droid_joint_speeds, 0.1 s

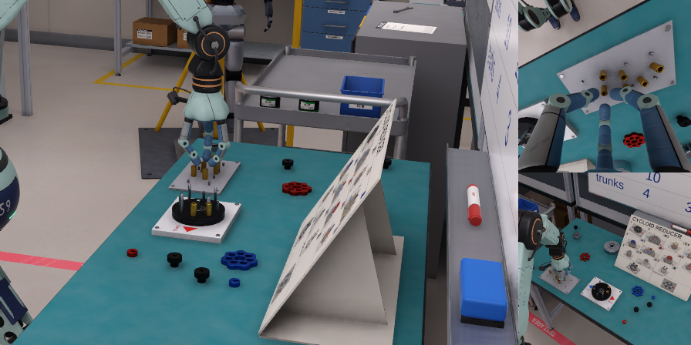R joints -31 29 108 -7 35 -5, 390 247 53, 0 1 -100, 75 66 1, 19, tips 0 -18 147, 15 9 146, -15 9 146. Torso joints 262. Base. Camera 957 -1376 656, -25 90 -34, 96 28 5

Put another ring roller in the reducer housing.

[0.01, 0.10, 0.01, -0.02, -0.11, 0.02, 0.88, 0.000, 0.030, 0.000, -0.016, -0.010, 0.000, 0.012, -0.003, 0.000, 0.000, 0.000, 0.000, 0.00]
